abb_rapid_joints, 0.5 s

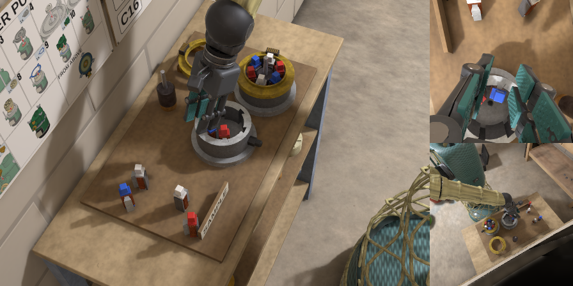R joints 140 18 38 118 -62 -29 23, 672 12 152, 24 25 -94, 73 -68 1, 30. Torso joints 557. Camera 489 718 1105, 13 -56 -82, -99 -15 -5
MoveAbsJ [140.3,17.7,37.5,118.1,-61.5,-29.2,23.3], vmax, fine, tool0;
g_MoveTo 29.8;
Set_torso [556.5];

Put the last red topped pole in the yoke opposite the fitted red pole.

MoveAbsJ [131.7,18.2,47.5,113.0,-60.2,-34.9,5.7], vmax, fine, tool0;
g_MoveTo 29.6;
Set_torso [557.4];
